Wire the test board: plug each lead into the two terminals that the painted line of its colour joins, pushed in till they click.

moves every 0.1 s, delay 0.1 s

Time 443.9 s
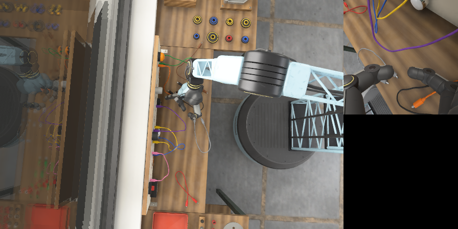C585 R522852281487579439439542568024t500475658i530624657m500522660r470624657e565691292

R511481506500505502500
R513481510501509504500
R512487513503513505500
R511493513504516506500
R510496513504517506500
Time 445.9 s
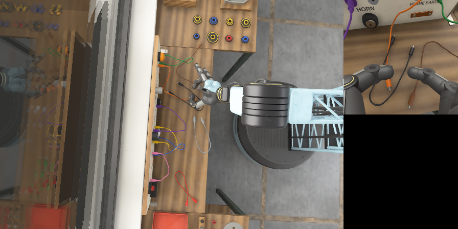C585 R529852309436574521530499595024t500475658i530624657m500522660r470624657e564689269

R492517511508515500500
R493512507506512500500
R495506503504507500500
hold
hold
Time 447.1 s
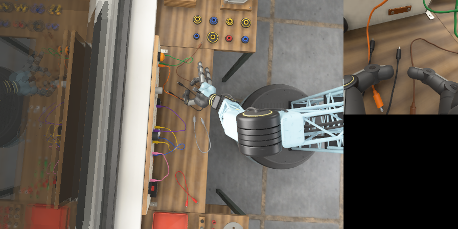C585 R526860315443570544552488585024t500475658i530624657m500522660r470624657e564700254

hold
R493504505500501501500
R485508510500502502500e499513501
R482512513501502502500e498518503
R483514511501502502500e498517505
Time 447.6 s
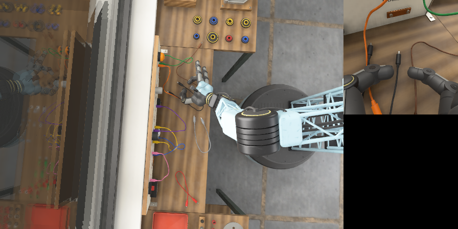C585 R522862317443569545553489584024t500475658i530624657m500522660r470624657e564703254

R489513507e499515502
R496513503
R498505500
Rt500500501m500498500r500499501
Rt500503501m500495500
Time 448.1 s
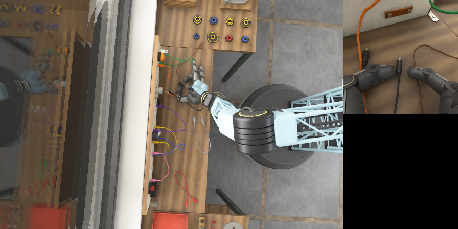C585 R518867320443567547555489583022t500477657i530624657m500522660r470626656e564709255

Rt500503501m500495500
Rt500503501m500495500
R501503502t500503501m500495500
Rm500495500
Rt500503501m500495500
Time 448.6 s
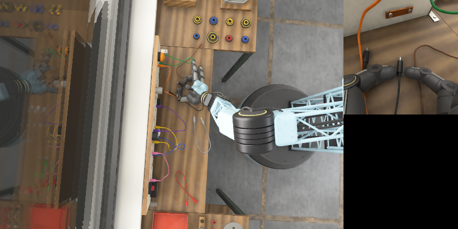C585 R517867319443568546554489583012t500480657i530624657m500516660r470627655e564709255

Rt500503501m500495500
Rt500504501m500495500
Rm500495500
Rt500502499m500495497
Rt500508494i500497503m500484489r500495505
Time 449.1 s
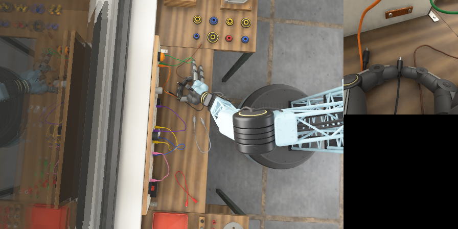C585 R517867319443568546555489583005t500483658i530624657m500511661r470627655e564709255

Rt500515490i500493506m500475481r500492507
Rt500518489i500493506m500472478r500491508
R500501501t500519489i500492506m500471478r500489509
R499495501i500492506m500470478r500489509
R499487500i500492506r500488509
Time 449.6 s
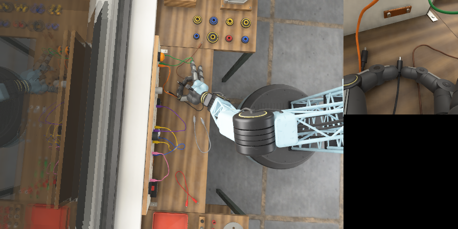C585 R518866320444568548555488583004t500483658i530616664m500511661r470621660e564709254

R499482499i500492505m500470477r500490508
R500483500i500492505
R500489501t500516490i500493504m500474481r500499501
Rt500514492i500492505m500477485r500497502
Rt500511494i500492505m500482489
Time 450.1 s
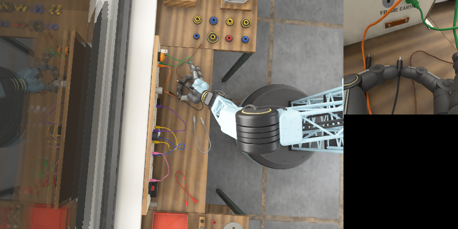C585 R518859320443568547555489583004t500483658i530605672m500510661r470608670e564702256

Rt500510495i500494503m500483490r500499501
Ri500498501r500501499
hold
Ri500500499
R505495493501499502500
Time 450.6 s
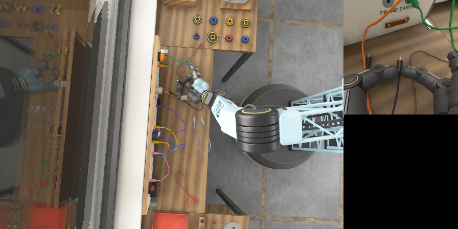C585 R518860320443568546555489583004t500483659i530599675m500510662r470603674e564702256

R512486483502498504500
R516476476503496507500t500512493i500497501m500481488r500506496e505492476
R515468476504493510500t500511494m500483489e506489473
R511462480505492512500t500512493m500480487
R506457486505491513500t500514491m500477484
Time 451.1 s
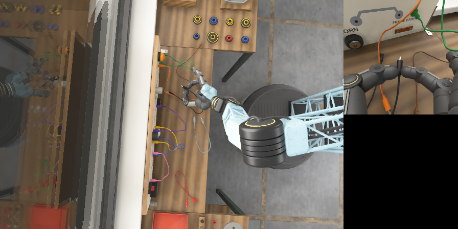C585 R524848310432558544549491587004t500483659i530595676m500510662r470603673e566698248

R502453490504490514500t500516490m500474482e505489487
R501452491504490515500t500518489m500472480
R500452492503490514500t500520487m500470477
R498451492502490513500m500468475e504487495
R496451494502491512500t500520486e505485494
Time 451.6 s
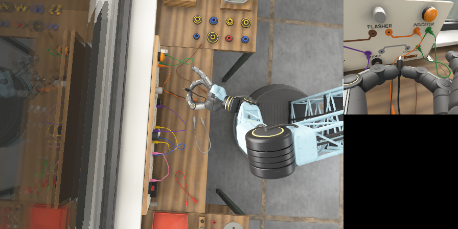C585 R524823305414538534535496594004t500484659i530595676m500510662r470603673e569691242

R495454494502492511500e505484494
R492454494501493509500e506479498
R491455495501494508500e507475499
R491454497501494508500e507474502
R491455496500494507500e509474500
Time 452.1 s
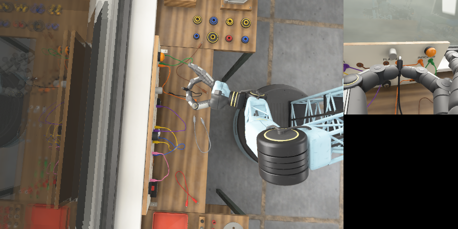C585 R521798301405523523523498597004t500484659i530595676m500510662r470603673e572679240

R490455497500494506500
R491456496500494506500t500519487i500499501m500470477r500504497
R492459497500494506500t500515490i500496502m500475482r500502498e509476503
R493465497500495506500t500512493i500495502m500480487e508481501
R495477498500497504500i500498501r500504497
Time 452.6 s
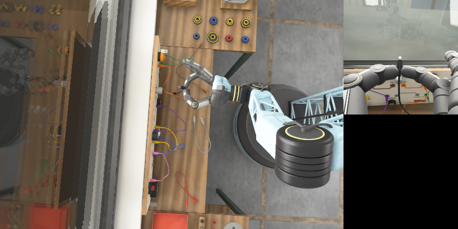C585 R517775299402512513513500599004t500484659i530593677m500510662r470601674e577664241

R498490499t500510494m500482489r500506496
Ri500502499
Ri500502499r500508495
hold
hold
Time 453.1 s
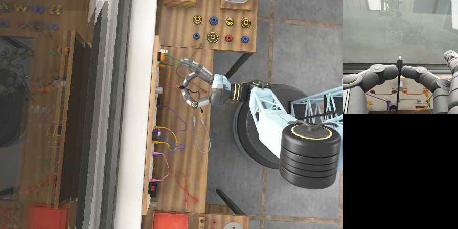C585 R516771298401510511511501599004t500484659i530593677m500510662r470602674e579660241

hold
hold
hold
hold
hold
